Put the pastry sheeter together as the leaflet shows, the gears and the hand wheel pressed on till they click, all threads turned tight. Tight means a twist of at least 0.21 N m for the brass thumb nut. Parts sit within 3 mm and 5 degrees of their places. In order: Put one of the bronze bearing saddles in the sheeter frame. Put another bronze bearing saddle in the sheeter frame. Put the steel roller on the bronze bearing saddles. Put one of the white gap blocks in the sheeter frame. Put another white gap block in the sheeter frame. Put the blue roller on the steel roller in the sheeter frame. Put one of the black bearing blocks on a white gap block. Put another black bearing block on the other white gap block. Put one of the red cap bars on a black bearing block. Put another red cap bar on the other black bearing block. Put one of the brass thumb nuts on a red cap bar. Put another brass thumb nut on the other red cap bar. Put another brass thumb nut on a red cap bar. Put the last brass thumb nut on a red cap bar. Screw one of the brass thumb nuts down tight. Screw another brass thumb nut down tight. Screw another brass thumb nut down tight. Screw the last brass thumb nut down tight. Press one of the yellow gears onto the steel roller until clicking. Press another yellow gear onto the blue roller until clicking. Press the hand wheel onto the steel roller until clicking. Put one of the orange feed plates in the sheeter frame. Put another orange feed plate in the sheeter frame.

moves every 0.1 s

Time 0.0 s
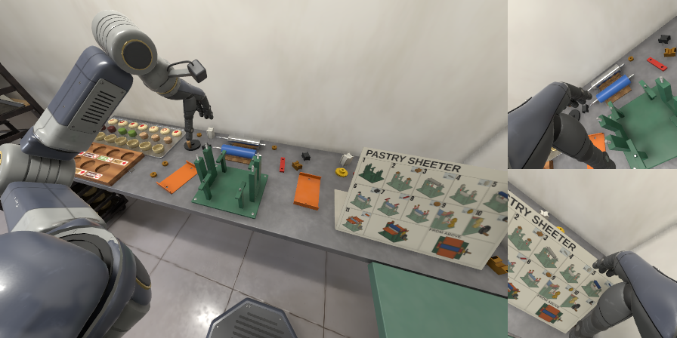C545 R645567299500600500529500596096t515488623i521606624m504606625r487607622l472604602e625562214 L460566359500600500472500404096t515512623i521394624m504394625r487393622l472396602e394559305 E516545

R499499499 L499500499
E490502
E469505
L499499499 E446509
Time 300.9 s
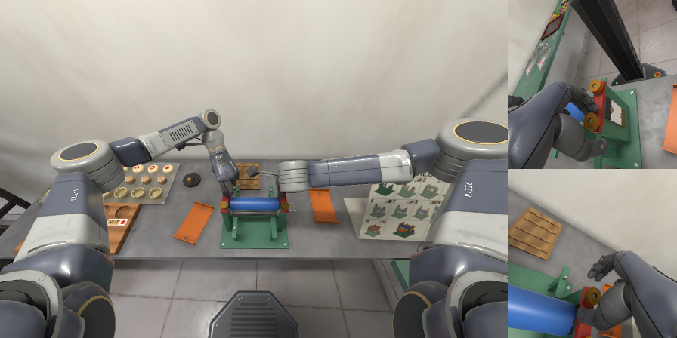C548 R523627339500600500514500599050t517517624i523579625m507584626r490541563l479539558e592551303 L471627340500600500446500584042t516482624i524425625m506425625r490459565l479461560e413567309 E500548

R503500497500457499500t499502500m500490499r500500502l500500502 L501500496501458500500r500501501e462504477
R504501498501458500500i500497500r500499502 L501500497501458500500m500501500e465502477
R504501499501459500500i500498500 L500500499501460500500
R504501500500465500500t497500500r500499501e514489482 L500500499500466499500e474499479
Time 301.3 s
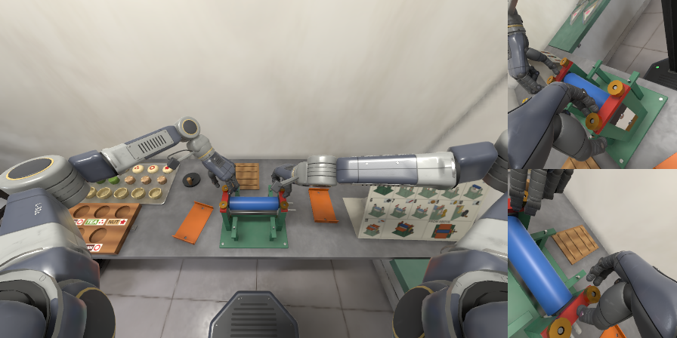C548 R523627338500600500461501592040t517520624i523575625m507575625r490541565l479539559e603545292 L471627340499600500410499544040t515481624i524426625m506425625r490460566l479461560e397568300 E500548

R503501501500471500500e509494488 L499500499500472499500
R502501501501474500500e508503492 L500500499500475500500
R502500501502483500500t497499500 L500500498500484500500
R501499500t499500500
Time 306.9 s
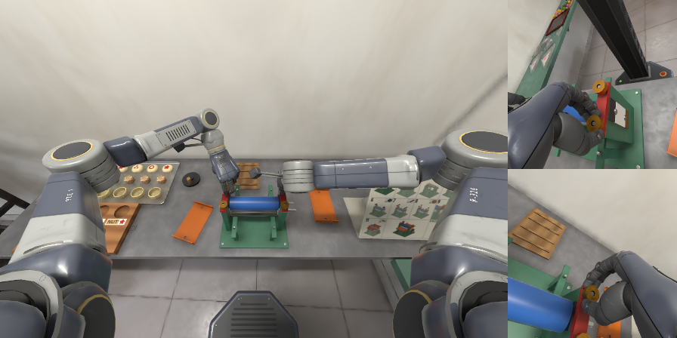C548 R524626338500600501515499599017t514531623i524560625m508566625r489543556l478542551e595554301 L473626339500600500448500586017t516468624i524436626m505436625r490457556l478458551e411566309 E500548

R502499498500511500500e490500507 L501499499500510500500
R503499498500508500500 L501499499501508500500
hold
hold
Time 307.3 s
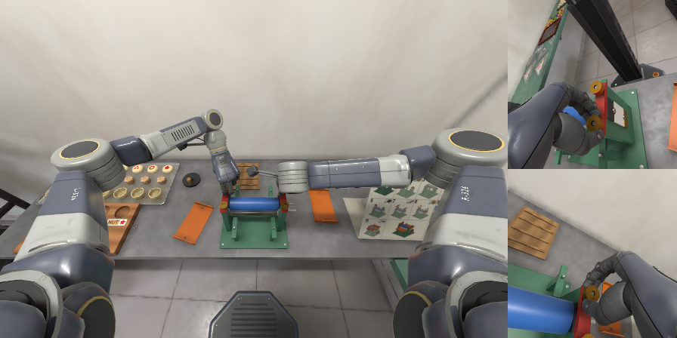C548 R523627338500600500525500597017t513531623i524560625m509566625r489543556l478542551e593555302 L473627339501600500457500590017t516469624i524436626m505436625r490457556l478458551e414566310 E500548

L501499499500507501500
Rt511531486m496479490 L501499499500513501500
L501499499501516500500
L501499499501516500500
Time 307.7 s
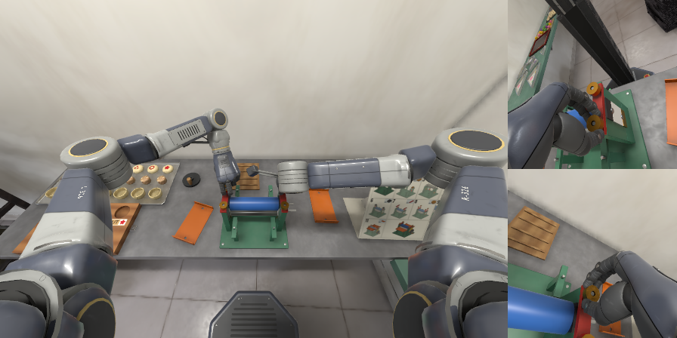C548 R523627338500600500525500597017t514531623i524560625m505566625r489543556l478542551e593555303 L473627339501600500472500596017t516468624i524436626m505436625r490457556l478458551e418566311 E500548

L501499499500516501500
Rm502482491 L500499499500515500500
L500499499501510500500t495470486
R501499498500501499500
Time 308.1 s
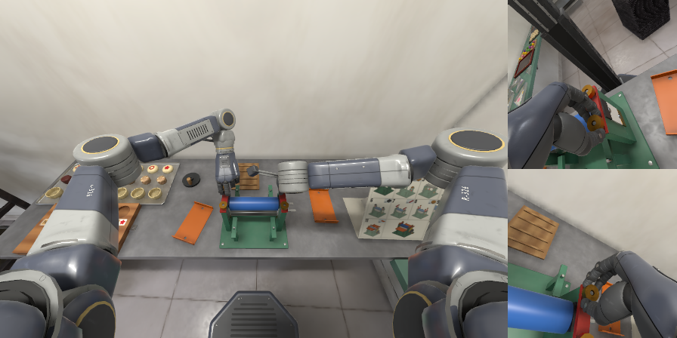C548 R524627338500600500525500597016t516532623i525561625m505565625r489543556l478542551e593555303 L473627339501600500490500600017t518468624i524436626m505437625r490457556l478458551e422565313 E500548

hold
hold
Ri495483493 L500499499500507500500
L500499499500513500500t493470487m501515493e512494504
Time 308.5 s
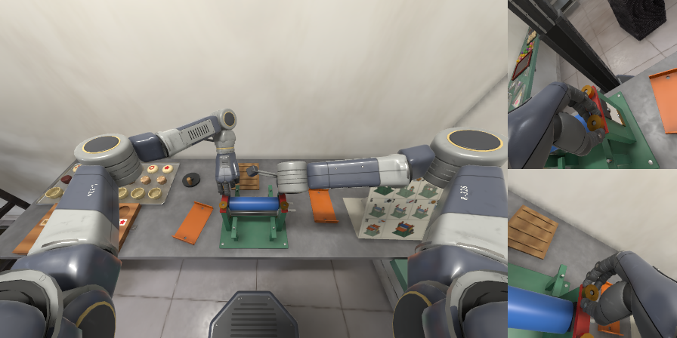C548 R524627338500600500526499597016t516532623i525561625m505565625r489543556l478542551e592555303 L473627339500600500495500600016t518468624i524436626m505437625r490457556l478458551e423565314 E500548

L500499499501516500500
R501499498 L500499499501516500500
L500499499500516500500
Rt507530487 L500499499500515500500
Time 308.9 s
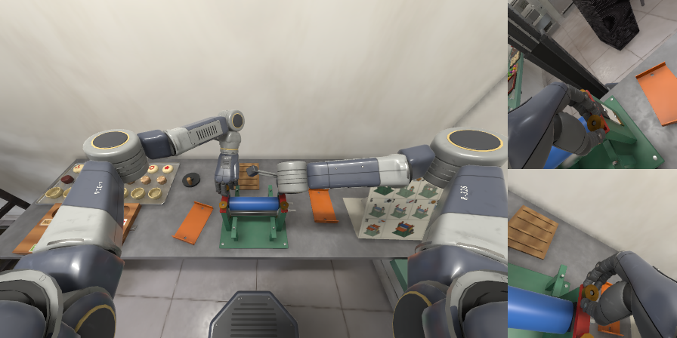C548 R524627338500600501525499597017t516531623i524562625m505565625r489543556l478542551e592555303 L473627339500600500517500599017t517469624i524436626m506436625r490457556l478458551e427564315 E500548

L501499499501510500500t492470486
hold
L501499499
hold
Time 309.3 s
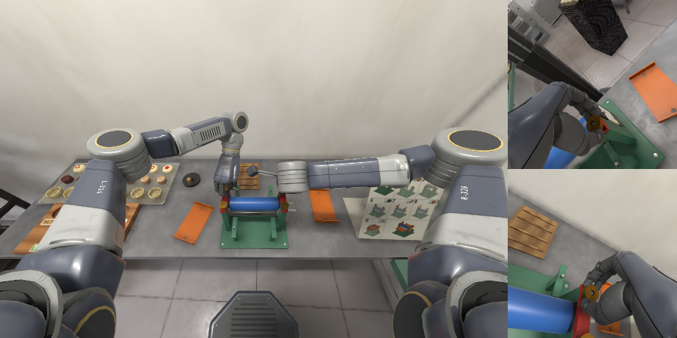C548 R524627338500600500526499597017t515531623i524562625m505565625r489543556l478542551e592555303 L473627339500600500525500597017t516469624i523437626m506436626r490457556l478458551e428563315 E500548

Lt495477491i498514495m500513495
Lt498492498i500505499m500505499
Lt500501500i500499500m500499500
L502499499500499500500t500502500i500498500m500498500
L501499499500498500500t499503500i499497500m500497500
L501500498500496500500t499504500i499497500m500497500
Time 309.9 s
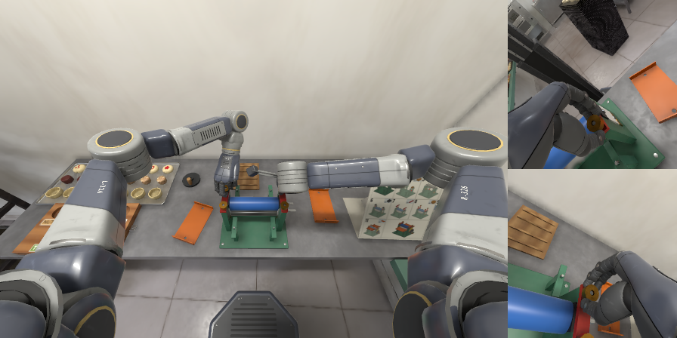C548 R524627338500600500526500597017t515531623i524561625m505565625r489543556l478542551e592555303 L473627340500600500524500597023t517471624i524433626m506432626r490457556l478458551e428563315 E500548

L501500498501490500500t499510500i500491499m500491499r500502503l500502504
L500499498501476500500i500491499r500501503l500501503e486503496
L499499498500464500500i500494499r500502507l501502506
L498500498500458499500i500499500m500499500r500501504l501501503e469506489
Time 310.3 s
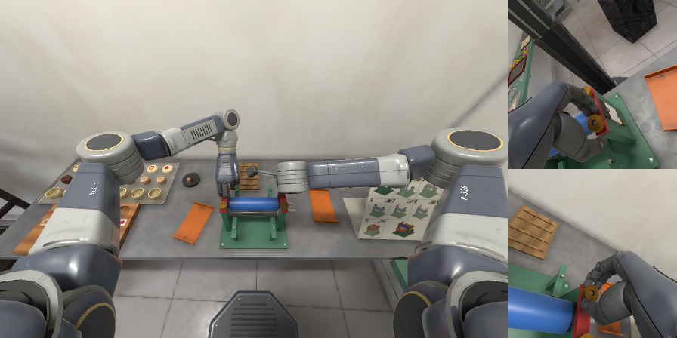C548 R523627338500600500526500597017t515531624i524562625m505565625r489543556l478542551e592555303 L473627339500600501491499600040t515480624i523424625m506424625r490458560l478460554e422565313 E500548

L498500498500456499500m500501500l500500502
L499499498500456500500r500500502l500500502
Rt506530487 L500499498500457499500m500501500e464504480
L500499498500457499500r500500502
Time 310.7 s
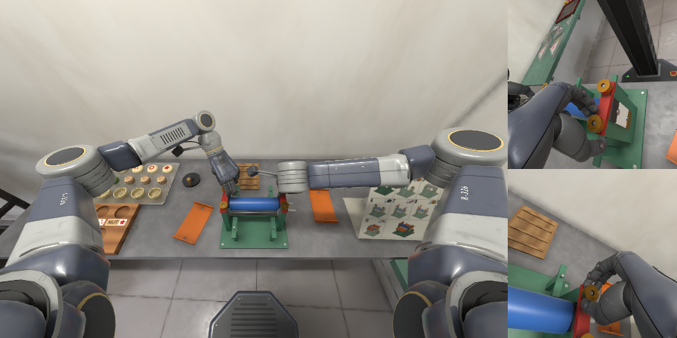C548 R524626338500600500526500597017t515531623i524561625m505565625r489543556l478542551e592555303 L473627339500600501432500573041t515481624i523425625m506425625r490459563l478460557e406567305 E500548

L499499498500456500500r500500502l500500502
L500499498500456500500e468500473
L500499497500460499500l501500501e473494475
L501499498500475499500r500501501
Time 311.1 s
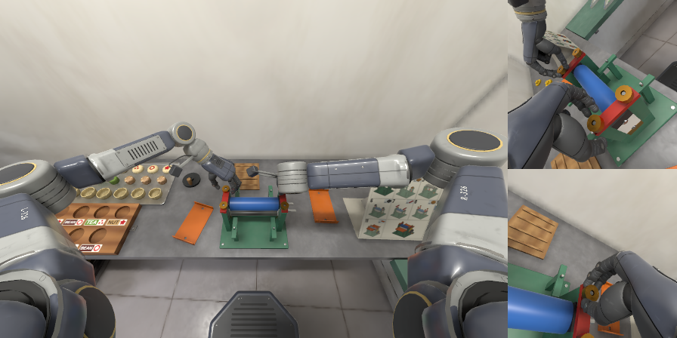C548 R524627338500600500526500597017t515531623i524561625m505565625r489543556l478542551e592556303 L472627339500600500402500517040t515481624i523425625m506425625r490459565l478461559e392567294 E500548

L501499498
L501499499500499500500
hold
Rt505523492i497486495m500486494
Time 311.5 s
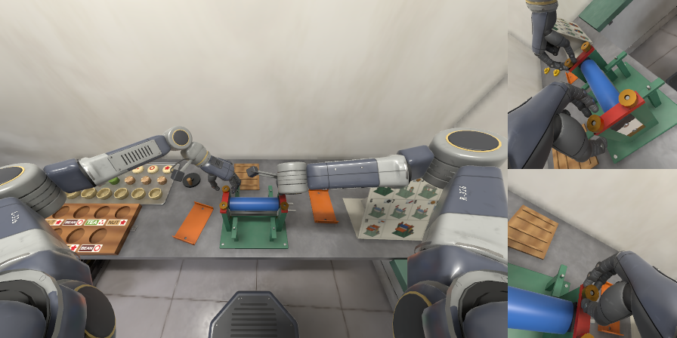C548 R524627338500600500526499597017t515531624i524561625m505565625r489543556l478542551e592556303 L472627339500600500400500509040t515481624i523425625m506425625r490460566l479461559e390567293 E500548

Rt502508498i499495499m500495499
Rt500499500i500501500m500501500
R501500498500499500500t500498500i500502500m500502500
R501500499500498500500t500497500i499503500m500503500
R501500499500495500500t500496500i499504500m500504500
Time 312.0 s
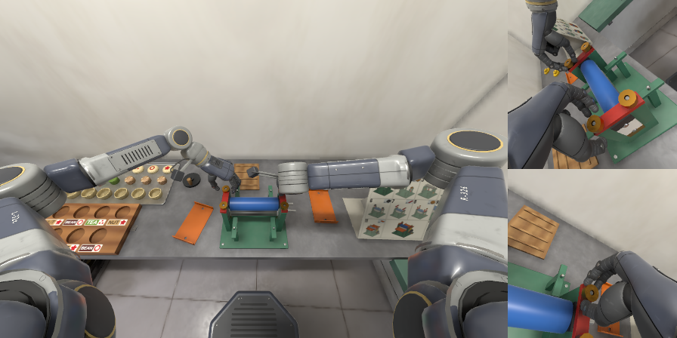C548 R524627338500600500523499597023t514528624i524565626m505568625r489543556l478542551e593556303 L472627339500600500400500510040t515481624i523425625m506425625r490460566l479461559e390567293 E500548

R501499499500490500500t500490500i499511499m501511500r500498504l500498504
R501499499499477500500i499512499m501508500r500499503l500499503
R501500499499465500500i500508500m501503500r500498507l501498506e528491476
R502500498500459501500i500502500m501499500r500500504l501500503
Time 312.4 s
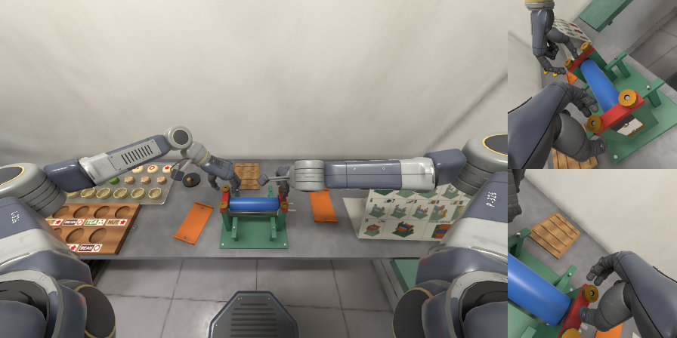C548 R524627338501600499484501599042t514519624i524576625m506576625r490541561l478540556e600553297 L472627339500600500400500510040t515481624i523425625m506425625r490460566l479461559e390566293 E500548

R501499498500459501500r500500504l500500503e522484475
R501499499500464501500t501500501i500498500r500500502l500500502
R500499500500470501500r500500502
R500499500500474501500e506498492
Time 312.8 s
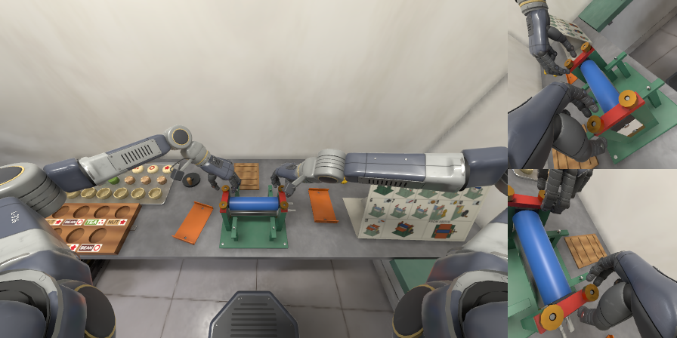C548 R524627338500600499438501578041t515519625i524575625m506575625r490541564l478540558e607546288 L472627339500600500400500510040t515481624i523425625m506425625r490460566l479461559e390567293 E500548

R500499500501483500500r500500502l501500501
hold
Rr500499501
Rl500499501
Rt500504500i500497500m500497500 Lt500497500i500503500m500503500
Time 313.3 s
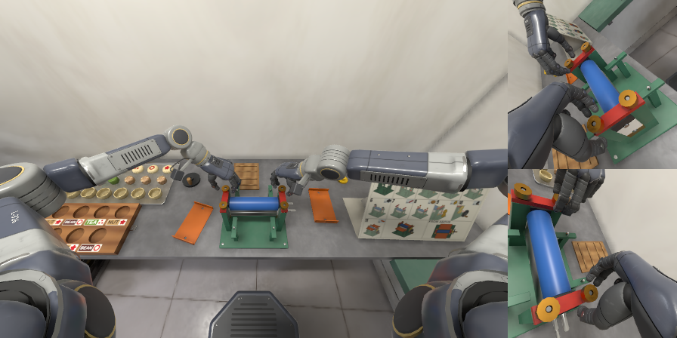C548 R524627339500600500430500572040t515519625i524574625m506575625r490541566l479539559e608547287 L472627339500600500400500510040t515481624i523425625m506425625r490460566l479461559e390567293 E500548

Rt500513500i500488500m500488500 Lt500489500i500511500m500512500
R500499499i500488500m500488500 L500500499i500512500m500512500
Rt500512500i500488500m500488500 Lt499490500i500512500m500512500
R500499498500501501500t500507498i499497499m500497499l501500499 L500500499500501500500t500494501i500501500m500501500
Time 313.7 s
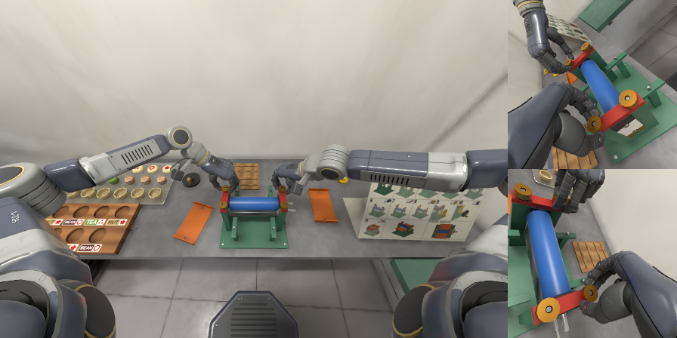C548 R524627339500600500430500572021t515529625i524564626m506565626r490540566l478539560e608547287 L472627339501600500400501510021t515472624i524435626m506435626r490460566l479461559e390567293 E500548

R500500498500503500500t502520492i498492496m500491495r500500498l501501498 L499500499500503500500t501491497i499504498m500506497r500500499
R500500498500506500500t503532486i497486494m499485492r500500497l501501497 L499500499500506500500t502478492i498510496m499511494r500500497l500500497
R500499499500509500500t504532485i498484494m499483492 L500500499500510500500t503474489i498515495m499515493
R500499499500512500500t504532486i498483495m499482492r500500497l501500497 L500499499500512500500t501480493i498511497m499512495r500500497e509500509
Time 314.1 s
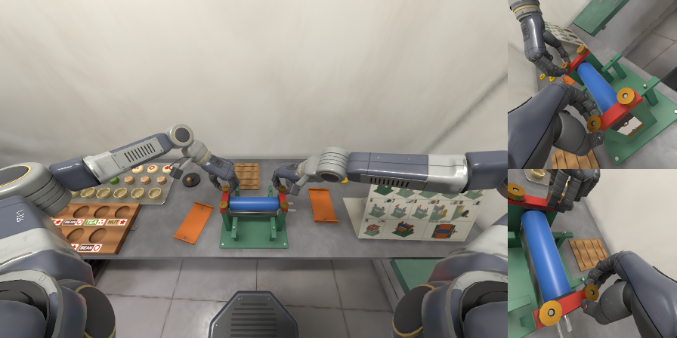C548 R524627338500600500435500576018t514531624i523564625m506566625r490541564l479540557e608548287 L472627339501600500401501516019t516470624i524436625m506435625r490460564l479461558e392568295 E500548

R500499499500513500500t505532486r500500497 L500499499500513500500t500479492i498513496m500514495r500500497l501500498
R500498499500514500500t506532486l500500498 L500499499501513501500t500477492i498514496m500514495r500500497l501499498
R500498499501514500500i497485494r500501497l500500498 L500499499501513501500t499474490i498516495m500515494r500500497l501499498
R500499499501513500500e495505506 L499499499500513500500t498471487i498518494m499516493r500500497l500500498
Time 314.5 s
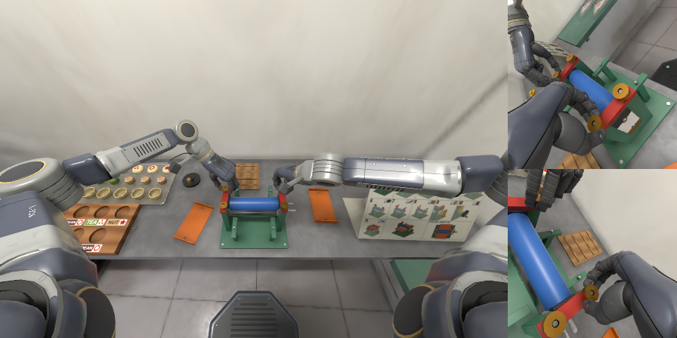C548 R524627338499600500453500588017t511532624i525562625m506566625r490541560l479540554e607551288 L472627339500600501407500537017t520469624i523436625m506437625r490460561l479460555e396568298 E500548

R501498500500509500500t510532485r500501497l500501498 L499499498500509500500t497469486i498519493l500500498
R501498500 Lt496469486r500499497l500500498
Lt495470487l500499498
Rt513532485m499481491r500501498l500501498
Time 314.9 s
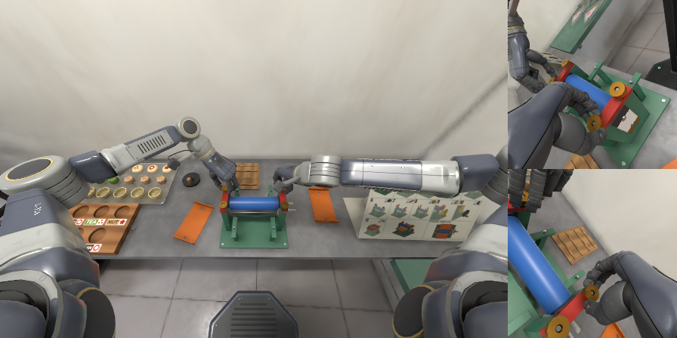C548 R524626338499600500460500592017t510532623i525562625m506566625r490541558l478541552e607551289 L472626339500600501410500544016t521469624i525436625m505438625r491459557l479459552e397568299 E500548

L500499499500501500500
R501498500500505499500 L500499499500505500500t494470486i496518493r499499499l500499499e506498505
R501498500500511499500 L500499499500511500500e510498508
R500498500500514500500t514532485i496485494r500501500 L500499499500514501500
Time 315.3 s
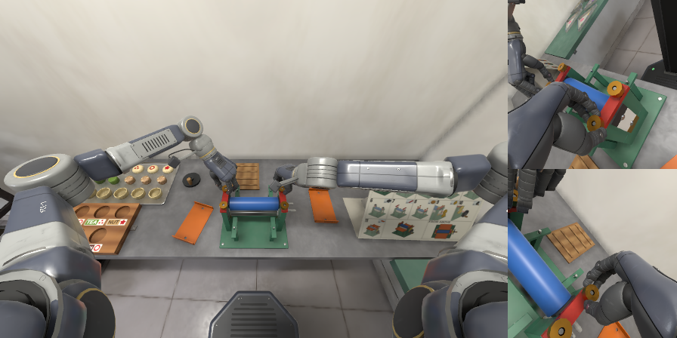C548 R524627338500600500469500595016t510532623i525561625m506566625r490542556l478541551e606552291 L473627339501600500415500553016t521468624i523436625m504438625r490459556l478458551e399568301 E500548

R501498500500515500500 L500499499500514501500t492470486m501515493r500498500
R501498500500515500500 L500499499500515500500
R501499500500514499500 L500499499500514500500t490471487i498520493
R501499500500510499500t517532485 L500499499500509500500
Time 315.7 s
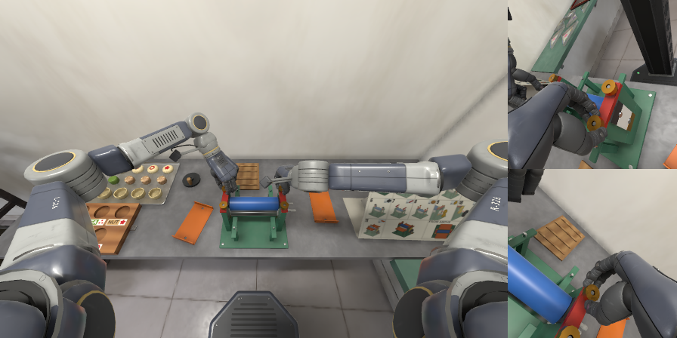C548 R524627338500600500487500599016t509532623i525561625m506566625r490543556l478541551e603555295 L473627339500600500427500568016t522468624i523436626m505438625r490457556l478458551e404569304 E500548

R502498500 Lt488470486r500500499e505496504
Rt519533485m499480491
hold
R502499500500502500500 L500499499501502501500t487470486
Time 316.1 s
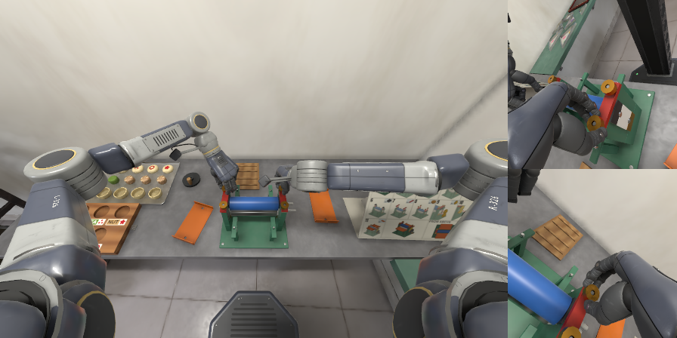C548 R524626338500600500489500599017t510532623i525561625m507566625r490543556l478541551e602555295 L473627339501600500428501569016t522468624i523435626m505438625r490457556l478458551e405567305 E500548

R502499500500507500500 L500499499501507501500
R502498500500513500500t520533484i495485494 L500499499500512500500t486470486i498519493
R502499500500511499500 L500499499500510500500
Re494497505
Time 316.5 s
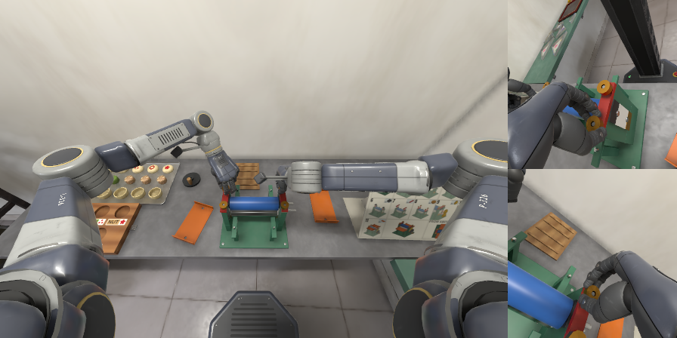C548 R523626339499600501500499600001t528546619i523558624m506565625r490543556l478541551e600557297 L473627339501600500436500577015t521468623i524438625m505437625r490457556l478458551e408567306 E500548

R504499499t507529486i497484494m499477489
Rt490510496i499487495m499484493
Rt489506499i499487495
hold
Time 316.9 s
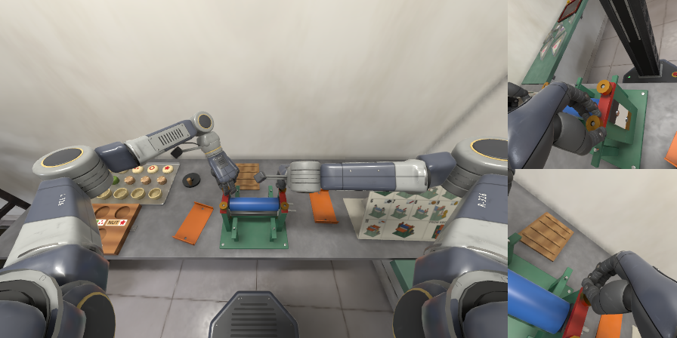C548 R524627339500600501502499600000t530557614i522558624m506559624r490543556l478541551e599556297 L472627339500600500436500577015t521467623i525437625m505436625r490457556l478458551e407568306 E500548

Rt491506498i498486495m499486494
R502500493499499500500t490498502i500491497m500491496r500499501l500500501 Lt486472486i497516494m501518492
Rt490479508i502504500m500504500r500498504l501499503
R501501493499498500500t488464510i502514501m500514501r500499506l501498507
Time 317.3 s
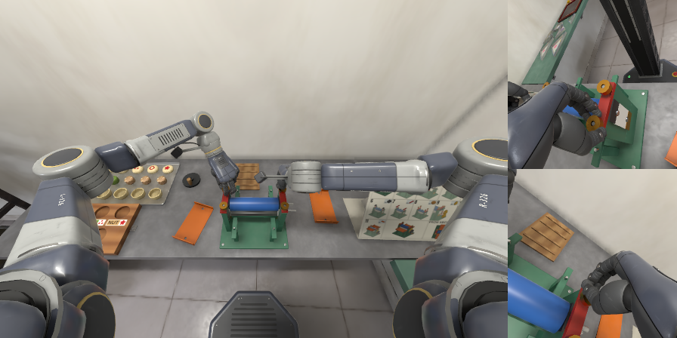C548 R524626339499600501501499600000t529554616i523560624m506562624r490541558l478541553e600556297 L472627339500600500436500577016t521468623i525438625m505436625r490457556l478458551e407568306 E500548

Rt487463509i502516501m500515501r500499505l501498505
R503502494499496499500t485460508i501512501m500512501
R506503494498490499500t483460505m500505500r500500502l500500502 Li496515494m501517492
R504502497499476500500t487477500m500501500r500500502l500500502 Lt497472488i496516494
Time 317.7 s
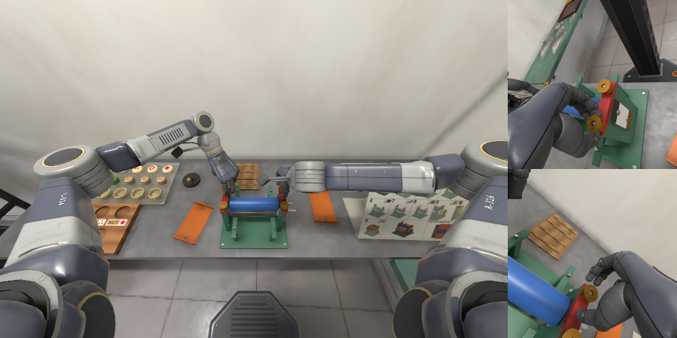C548 R524627338500600500489500599048t514512624i524574626m506575625r490541563l479539557e601556296 L472627339500600500436500577016t509469623i525437625m506437625r490457556l478458551e407568307 E500548

R501500498499462500500t498499500m500499500e520485477 Lt499472488m500516493
R500500499500461500500t502509500r500500502l500500502e515478480
R500499499500467500500e505472488 L498498500500501500500t518478491m498514493
R499498500500471500500t502506500r500499501e502481493 Lt517488496i495517494m498514493
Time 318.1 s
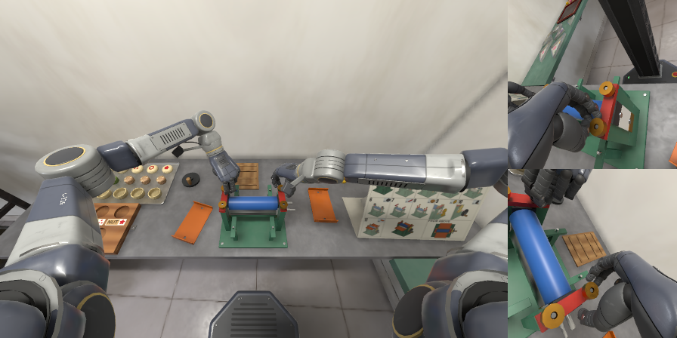C548 R524626338501600499440501580042t514517624i524574626m506574625r490541565l478539560e606547289 L473626339501600500437500578000t503447614i525441624m507443624r490457556l478458551e407567308 E500548

R498498501501479501500r500499501 Lt514492498
Lt514491498m499515493
R498500500500498500500t501501500 Li497518493m499516493
Lt513494499i498516494m499514494
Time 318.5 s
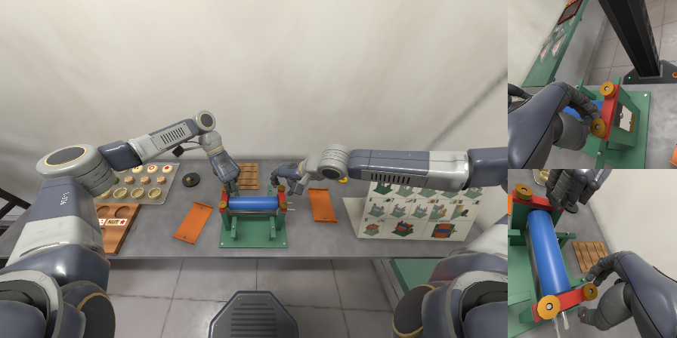C548 R524626339500600500430500571041t514519624i524574626m506574625r490540566l478539560e607545287 L473626339501600500437501578000t504447615i523441625m506443625r490457556l478458551e407567308 E500548

Ri500499500m500499500 Lt512499502i499513496m499511495
R497500500t500509500i500490500m500491500 Lt512505505i499509498m501508497
R496501500t500512500i500487500m500488500 L493502503t512509506i498507498m501506498
R497501500500501499500t500511500i500487500m500488500 Lt511511506i498506498m500505498
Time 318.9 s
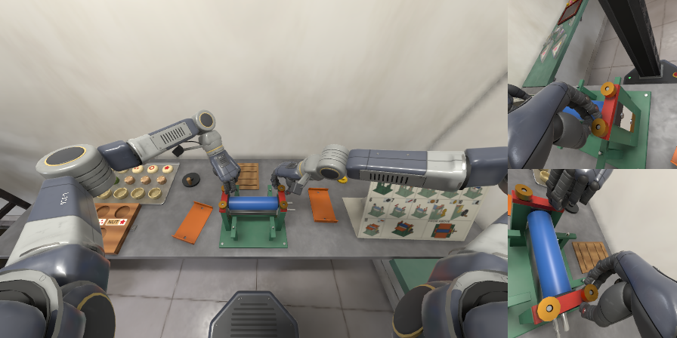C548 R524627339500600500430500571027t515525624i524567626m506567626r490540566l478539560e607546288 L473626339501600500437501578000t504447617i524441626m506442626r490457556l478458551e407567308 E500548

Rt500510500i500493500m500494500 Lt511513506i499505498m500505498r500500501l500500501
R498500500500502499500t501506498i499496498m500496498l501500499 Lt511514507m500504498r500500502l500501502
R498500499500505500500t502519493i498490496m499491495r500500497l501500497 Lt511515507i499505499r500501503l501501503
R498500499500508500500t503531486i497484493m499485492e498499502 Lt510516507i499504499m499503498r500501503l501501503
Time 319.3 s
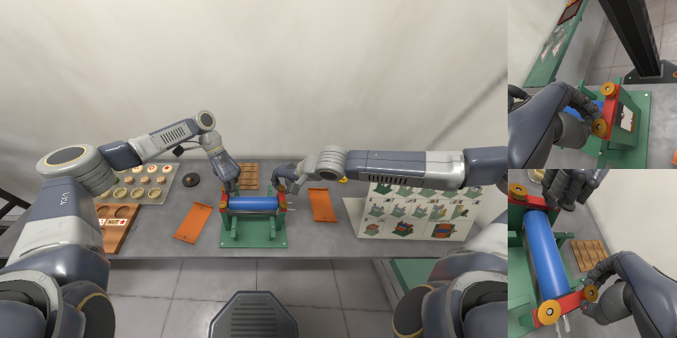C548 R523627339500600500434500575019t515530624i524563625m506564625r490540564l479539558e606546289 L474626339501600500438501578000t505448617i524441626m507442626r490458558l479459553e407567308 E500548

R498500500500511500500t502523491i498488495m499488494r500500497 Lr500501503l501501503
R498499500500513499500t503521492i498489496m500488495r500500497l501500497 Lt510516507r500501503
R499499500500514499500t504522492i497489496m500487495 Lt510517507r500501503l500501502
R499499500500514500500t505526490i497487496m500485494r500500497 Li499503499m500503499l500501502
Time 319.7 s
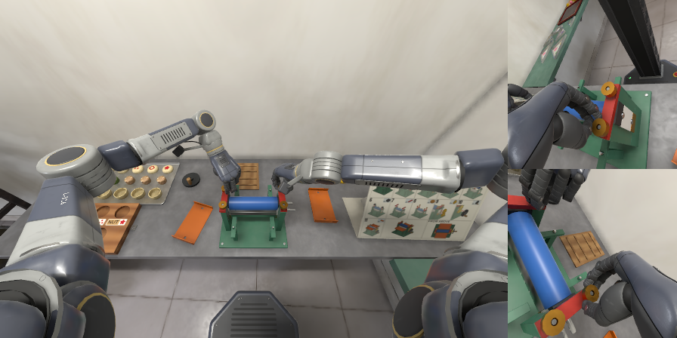C548 R523627339500600500447500585018t513530623i524562625m507565625r491540561l480539555e605548290 L474626339502600500438501578000t505448617i524441626m506442626r490459561l479460555e407567308 E500548

R499499500500514500500t507529488i497486495m499483492r500500497l500500498e496505505 Lr500500502
R499499500500510499500t508530487i497486495m498482492l500500498
R500499501500505499500r500501497l500500498 Ll500500501
R500499501t510530487l500501498
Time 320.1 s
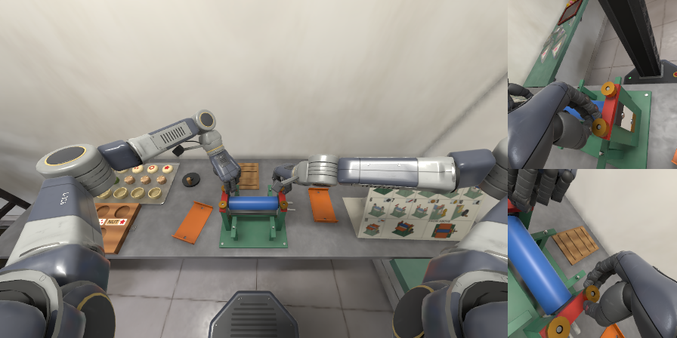C548 R523627339500600500459500591017t511531623i524560625m506565625r491540558l479539553e604549292 L474626339502600500438501578000t505448617i524441626m507442627r490459563l479461557e408567308 E500548

hold
hold
R501499501500505499500t510530487r499501499l500501499 Lr500501501
R500499501500510499500
R500499501500513499500
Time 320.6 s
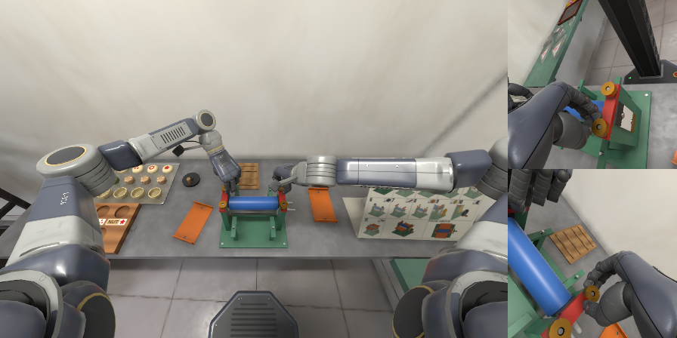C548 R523627339500600500463500593017t511531623i524560625m506566625r490541557l479541551e604550293 L474626339502600500438501578000t505448617i524441626m507442627r490460564l478461558e408567308 E500548

R500499501500515499500t511530487m500481491r500502499l500501500
R500499500500515499500
R500499501500515499500
R500499500500512499500t513530487
